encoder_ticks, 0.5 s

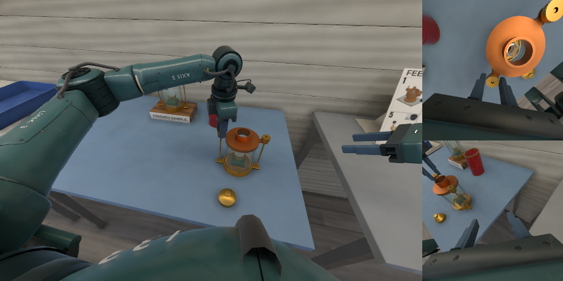R joints 24 71 -14 110 -81 62 -28, 485 -298 193, 49 58 -65, 76 -65 0, 63. L joints 91 22 -84 87 -90 97 -1, 491 70 164, -1 1 -100, -91 -41 0, 29. Torso joints 359. Base. Head 13 44. Camera 109 18 490, 70 16 -70, 22 -98 0
2326,2854,1893,3299,1125,2752,1732,63,3079,2302,1093,3032,1027,3151,2032,29,359,0,0,2048,2194,2549

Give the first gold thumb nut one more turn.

2326,2855,1894,3299,1125,2751,1731,63,3086,2300,1097,3030,1032,3157,2028,32,359,0,0,2048,2194,2549
